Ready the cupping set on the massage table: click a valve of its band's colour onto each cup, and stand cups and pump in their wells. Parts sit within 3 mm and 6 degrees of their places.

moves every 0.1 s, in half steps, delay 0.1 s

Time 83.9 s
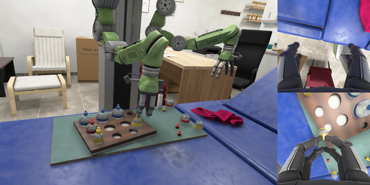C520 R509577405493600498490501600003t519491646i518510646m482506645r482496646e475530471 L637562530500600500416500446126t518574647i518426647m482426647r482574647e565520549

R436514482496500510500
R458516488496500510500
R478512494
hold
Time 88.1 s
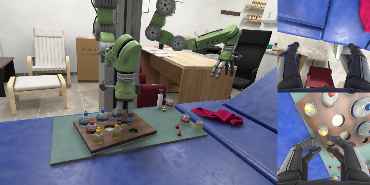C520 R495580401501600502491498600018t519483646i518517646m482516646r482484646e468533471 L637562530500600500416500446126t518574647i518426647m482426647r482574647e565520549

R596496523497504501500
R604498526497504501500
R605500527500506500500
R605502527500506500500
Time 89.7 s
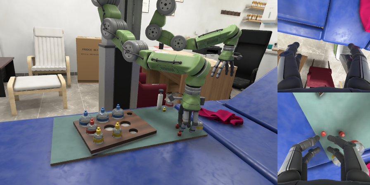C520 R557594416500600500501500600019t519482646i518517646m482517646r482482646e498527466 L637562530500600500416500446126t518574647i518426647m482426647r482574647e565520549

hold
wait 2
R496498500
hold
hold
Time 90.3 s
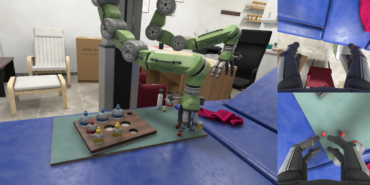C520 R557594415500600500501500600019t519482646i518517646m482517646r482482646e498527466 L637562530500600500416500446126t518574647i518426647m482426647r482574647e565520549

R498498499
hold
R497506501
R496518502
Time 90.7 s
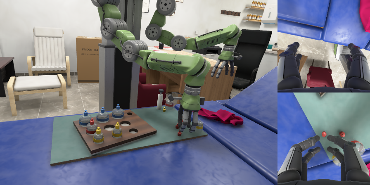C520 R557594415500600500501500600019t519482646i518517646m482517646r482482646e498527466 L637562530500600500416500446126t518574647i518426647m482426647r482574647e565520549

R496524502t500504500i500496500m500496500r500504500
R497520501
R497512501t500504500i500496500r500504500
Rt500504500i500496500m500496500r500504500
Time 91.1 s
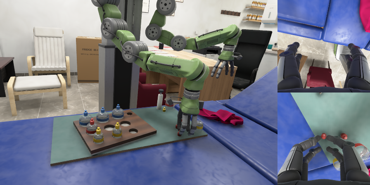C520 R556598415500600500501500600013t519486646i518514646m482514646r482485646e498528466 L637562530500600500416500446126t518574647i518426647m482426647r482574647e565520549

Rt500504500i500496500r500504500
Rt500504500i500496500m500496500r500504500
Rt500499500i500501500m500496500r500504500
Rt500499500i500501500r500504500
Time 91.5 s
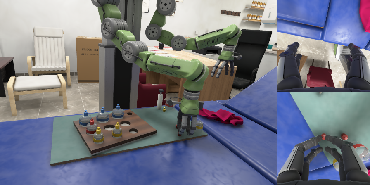C520 R556599415500600500501500600007t519489647i518512647m482510646r482490646e498528466 L637562530500600500416500446126t518574647i518426647m482426647r482574647e565520549

Rm500496500r500504500
Rm500496500r500505500
Rt500501500i500499500m500501500r500501500
Rt500506498i500491497m500493497r500508497
R499488502t500507498r500508496
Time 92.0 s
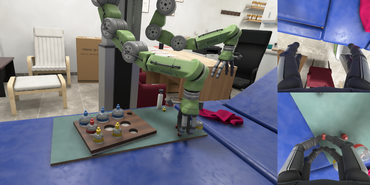C520 R556599415500600500501500600008t519488647i518512647m482508647r482493647e498528466 L637562530500600500416500446126t518574647i518426647m482426647r482574647e565520549

R500470504i500491497m500492497r500508496
R503448514t500507497i500490496m500491496r500509495
R508430529t500508496i500489495m500489495r500510495
R518424546i500487495m500488495r500512495
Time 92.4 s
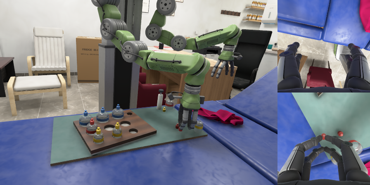C520 R557591417500600499501501600004t519490646i518510646m482507646r482495646e498528467 L637562530500600500416500446126t518574647i518426647m482426647r482574647e565520549

R528428569t500509496i500486494m500487494r500513494
R536446583t500510496i500485493m500486493r500514493
R538468587t500511495i500484492m500485492r500515492
R529494572t500512495i500483492m500483492r500517491
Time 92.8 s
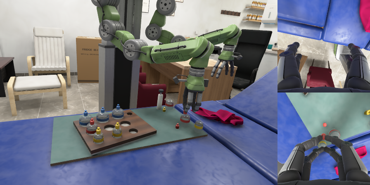C520 R563579431500600499501501600004t519491646i518510646m482506646r482495646e499527473 L637562530500600500416500446126t518574647i518426647m482426647r482574647e565520549

R518516546t500512494i500482491m500482491
R507524523t500513494i500481491r500518490
R502514508
hold
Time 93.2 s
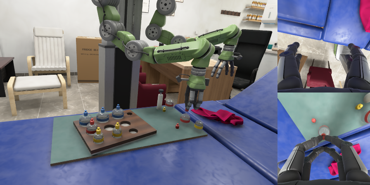C520 R567581440500600500501500600003t519491646i518510646m482506646r482495646e500528477 L637562530500600500416500446126t518574647i518426647m482426647r482574647e565520549

hold
hold
R497504501503500499500
R496510500
R496512500503500499500
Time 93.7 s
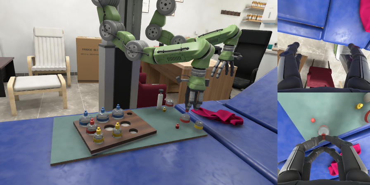C520 R567582440500600501501499600003t519491646i518510646m482506646r482495646e501528477 L637562530500600500416500446126t518574647i518426647m482426647r482574647e565520549

R497512501
R497514501
R497516501
R496518500
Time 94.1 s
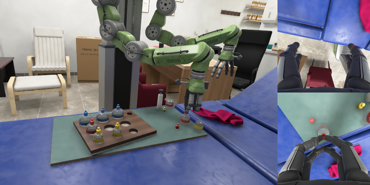C520 R567585440500600502501498600003t519491646i518510646m482506646r482495646e500529477 L637562530500600500416500446126t518574647i518426647m482426647r482574647e565520549

R495524501
R492530502
R490532501
R492526502
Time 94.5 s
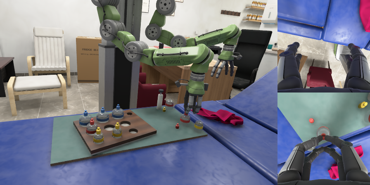C520 R567587440500600501501499600003t519491646i518510645m482506646r482495646e501529477 L637562530500600500416500446126t518574647i518426647m482426647r482574647e565520549

hold
hold
R492502502
R487478502500500500500
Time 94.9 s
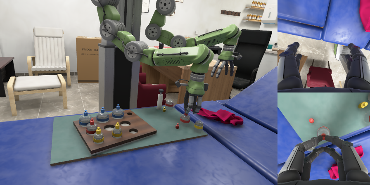C520 R567587440500600501501499600003t519491646i518510645m482506646r482495646e501529477 L637562530500600500416500446126t518574647i518426647m482426647r482574647e565520549

R475448494498500499500
R458424488
R427444481498500499500
R404474474
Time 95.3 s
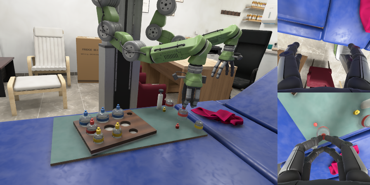C520 R561576438500600501501499600003t519491646i518510646m482506646r482495646e497529478 L637562530500600500416500446126t518574647i518426647m482426647r482574647e565520549

R391494468
R389498463
R391502464
R390502465
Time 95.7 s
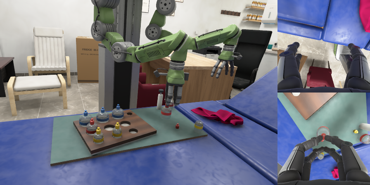C520 R540575432501600500501500600003t519491646i518510646m482506646r482495646e484531480 L637562530500600500416500446126t518574647i518426647m482426647r482574647e565520549

R392500466497500505500
R393500468498500508500
R395502469498500508500
R395504469498500508500
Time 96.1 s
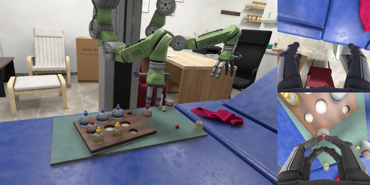C520 R518575425498600499501501600003t519491646i518510646m482506646r482495646e473532483 L637562530500600500416500446126t518574647i518426647m482426647r482574647e565520549

R394504466496500510500
R396506467498500511500
R404510469498500511500
R415514474498500508500
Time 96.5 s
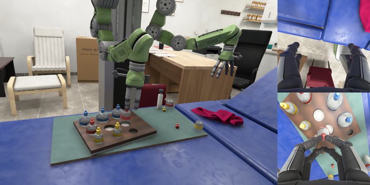C520 R497576418493600498501502600003t519491646i518510646m482506646r482495646e466532485 L637562530500600500416500446126t518574647i518426647m482426647r482574647e565520549

R436516482498500508500
R456516487498500508500
R478510494
R492502498498500503500
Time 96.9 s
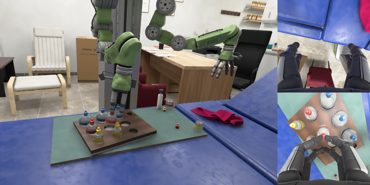C520 R486579414489599497501503600003t519491646i518510646m482506646r482495646e464533486 L637562530500600500416500446126t518574647i518426647m482426647r482574647e565520549

hold
hold
R499500502
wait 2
R500500504
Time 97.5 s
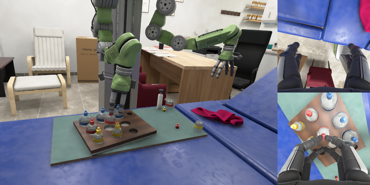C520 R485580414487599496501504600003t519491646i518510646m482506646r482495646e464534486 L637562530500600500416500446126t518574647i518426647m482426647r482574647e565520549

R500502504
R499506502
R499510502
R501510503
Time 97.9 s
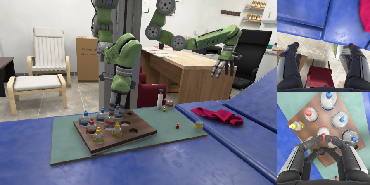C520 R485581414487599496501504600003t519491646i518510646m482506646r482495646e463534486 L637562530500600500416500446126t518574647i518426647m482426647r482574647e565520549

R502508504
R502506501499500497500
R498506499501500494500i500480490
R494506499505500491500
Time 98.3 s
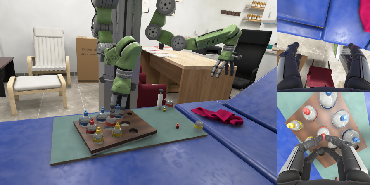C520 R486583414488599496501504600003t519491646i518510646m482506646r482495646e463535487 L637562530500600500416500446126t518574647i518426647m482426647r482574647e565520549

R489506498506500490500
R486504496507502488500
R487504494506502487500
R490506496505500489500
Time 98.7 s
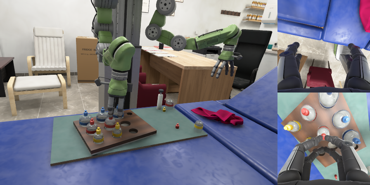C520 R484584414496600501502499600003t519491646i518510646m482506646r482495646e463535485 L637562530500600500416500446126t518574647i518426647m482426647r482574647e565520549

R494504499
R496502500501500498500
hold
hold
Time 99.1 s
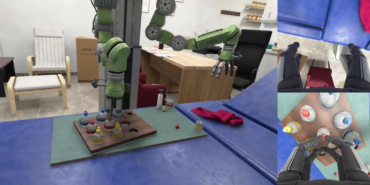C520 R483585413499600502502498600003t519491646i518510646m482506646r482495646e462535485 L637562530500600500416500446126t518574647i518426647m482426647r482574647e565520549

R499498502t500509497i500486494m500487494r500513494
Rt500503499i500496498m500496498r500504498
Rt500499500i500501500m500501500r500499500
Ri500501500m500501500r500499500
Rt500498500i500501500m500502500r500498500
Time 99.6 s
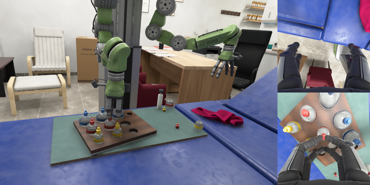C520 R483585413499600502502498600005t519490646i518511646m482507646r482494646e462535485 L637562530500600500416500446126t518574647i518426647m482426647r482574647e565520549

Rt500497500i500502500m500502500r500498500
R499496502t500493500i500506500m500508500r500492500
R500490500t500493500i500506500m500508500r500491500
R503478502t500497500i500504500m500507500r500492500
R512466503498500499500i500501500
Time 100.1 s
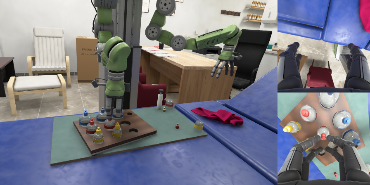C520 R483584413499600502502498600017t519483646i518516646m482513646r482487646e462535485 L637562530500600500416500446126t518574647i518426647m482426647r482574647e565520549

R540472511498504499500
R569484517498506499500
R592496521498508499500
R601498522498508499500
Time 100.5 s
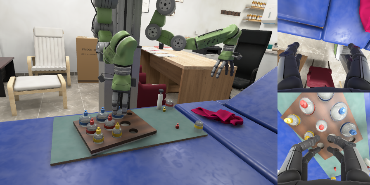C520 R491579415500600501504499600019t519483646i518518646m482517646r482483646e464534484 L637562530500600500416500446126t518574647i518426647m482426647r482574647e565520549

R605500524498508499500
R606498525498508499500
R605500524499510497500
R605502524501510498500
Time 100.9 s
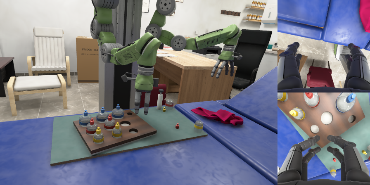C520 R513579420499600500510500600019t519483646i518517646m482517646r482483646e471534481 L637562530500600500416500446126t518574647i518426647m482426647r482574647e565520549

R603506523501508498500
R603510523499508497500
R600520524499508497500
R599528523499508497500
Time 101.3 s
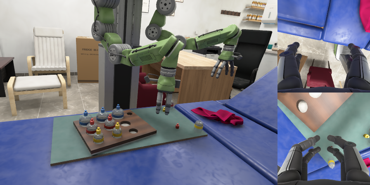C520 R535580424499600500516500599019t519483646i518517646m482517646r482483646e482534477 L637562530500600500416500446126t518574647i518426647m482426647r482574647e565520549

R588540521499508497500
R572546516499506497500
R545546511499504497500
R523538505
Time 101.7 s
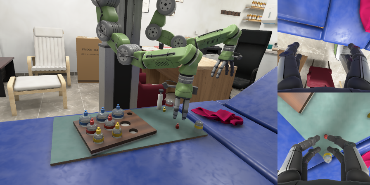C520 R554588429499600500521500598019t519483646i518517646m482517646r482483646e493533475 L637562530500600500416500446126t518574647i518426647m482426647r482574647e565520549

R506524501
hold
hold
hold
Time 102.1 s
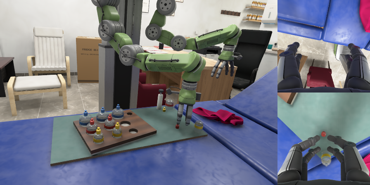C520 R557594429500600500522500598019t519483646i518517646m482517646r482483646e494533475 L637562530500600500416500446126t518574647i518426647m482426647r482574647e565520549

R497512501
R498524499t500502500i500498500m500498500r500502500
R497526501t500505500i500496500m500496500r500504500
R497516501r500504500
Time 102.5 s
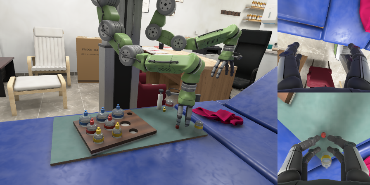C520 R557596429500600500522500598018t519483646i518517646m482517646r482483646e494534475 L637562530500600500416500446126t518574647i518426647m482426647r482574647e565520549

R497506501t500505500i500496500m500496500r500504500
Rt500504500i500496500m500496500r500504500
Rt500504500i500496500m500496500r500504500
Rt500499500i500501500m500496500r500504500
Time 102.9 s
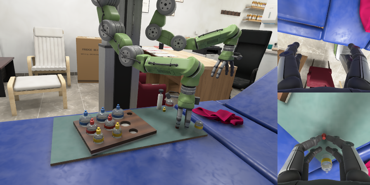C520 R557599429500600500522500598008t519489647i518513646m482512646r482488646e494534475 L637562530500600500416500446126t518574647i518426647m482426647r482574647e565520549

Rt500499500i500501500m500496500r500505500
Rm500496500r500505500
Rm500496500r500505500
Rt500504498i500495498m500496498r500504498
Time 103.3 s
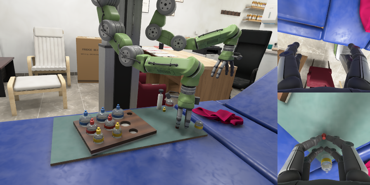C520 R557599429500600500522500598008t519489647i518513647m482508646r482493647e494534475 L637562530500600500416500446126t518574647i518426647m482426647r482574647e565520549

Rt500507497i500490496m500492496r500508496
R497496501
R498480503t500507498i500491497m500492496r500509496
R498462511i500490496m500490495r500510495
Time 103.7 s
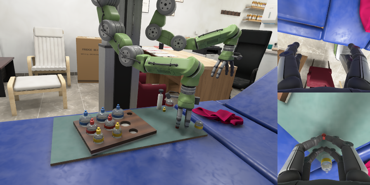C520 R557598429500600500522500598005t519491646i518511646m482506646r482494646e494535475 L637562530500600500416500446126t518574647i518426647m482426647r482574647e565520549

R497444528t500508497i500488496m500489495r500511495
R495434551t500509496i500487495m500488495r500512494
R496434572t500510496i500485494m500487494r500513494
R496442591t500511495i500484493m500485493r500515493
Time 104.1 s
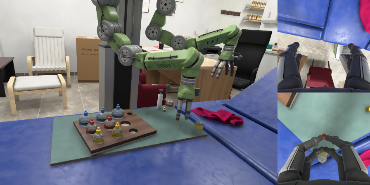C520 R557588435501600499522501598004t519491646i518511646m482506646r482495646e492534478 L637562530500600500416500446126t518574647i518426647m482426647r482574647e565520549

R496456603t500512495i500483492m500484492r500516492
R495468607t500512494i500481491m500483491r500517491
R494482609t500513494m500482491r500518490
R493490611
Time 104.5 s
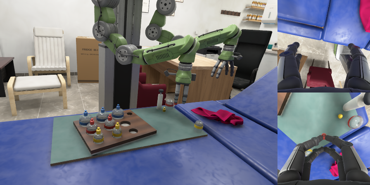C520 R556579454501600499522501598003t519492646i518511646m482506646r482495646e488535487 L637562530500600500416500446126t518574647i518426647m482426647r482574647e565520549

R495500605
R496510594
R496518568
R496522545
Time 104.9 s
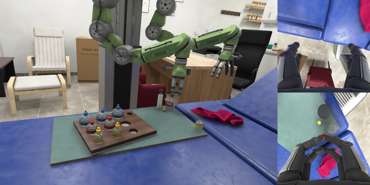C520 R556578475500600499522501598003t519492646i518511646m482505646r482495646e484537495 L637562530500600500416500446126t518574647i518426647m482426647r482574647e565520549

R496514521
R498506508
R497500501503500499500
hold
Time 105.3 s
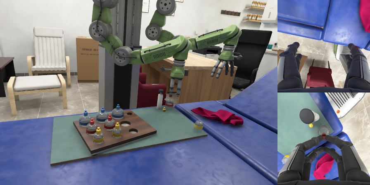C520 R555581481500600499522501598003t519492646i518511646m482505646r482495646e482539497 L637562530500600500416500446126t518574647i518426647m482426647r482574647e565520549

hold
R497502501
R497508501
R497512501
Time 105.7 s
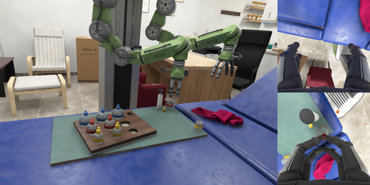C520 R555582482500600500522500598003t519492646i518511646m482505646r482495646e482539496 L637562530500600500416500446126t518574647i518426647m482426647r482574647e565520549

R497514501
R498514499
R496514500
R496516500
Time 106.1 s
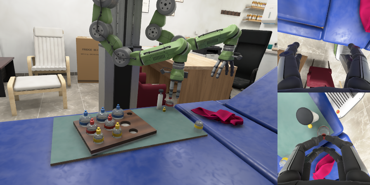C520 R555585481500600500522500598003t519492646i518511646m482505646r482495646e482540497 L637562530500600500416500446126t518574647i518426647m482426647r482574647e565520549

R495520501
R493522500
R493524500
hold
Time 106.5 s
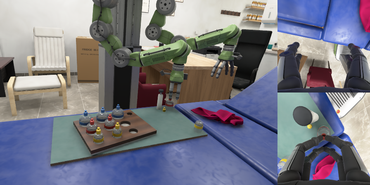C520 R555586481500600500522499598003t519492646i518510646m482505646r482495646e482541497 L637562530500600500416500446126t518574647i518426647m482426647r482574647e565520549

R490520501
hold
hold
R491498499
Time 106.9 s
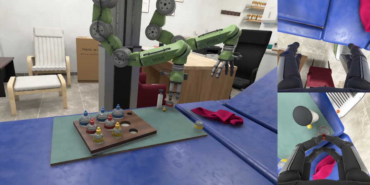C520 R555587481500600501522499598003t519492646i518511645m482505646r482495646e482541496 L637562530500600500416500446126t518574647i518426647m482426647r482574647e565520549

R490474496
R492442486
R494420471
R491436443
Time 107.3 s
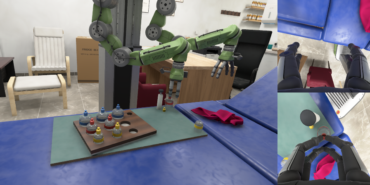C520 R554581480500600501522499598003t519492646i518511646m482505646r482495646e482539496 L637562530500600500416500446126t518574647i518426647m482426647r482574647e565520549

R487464414e509468473 Le500502500
R482488400
R478496395
R469502397
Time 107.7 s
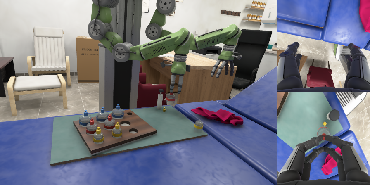C520 R552572465500600501522499598003t519492646i518511646m482505646r482495646e484533491 L637562530500600500416500446126t518574647i518426647m482426647r482574647e565520549

R461498399
R447498407
R437498415497502501500
R426500426496500502500
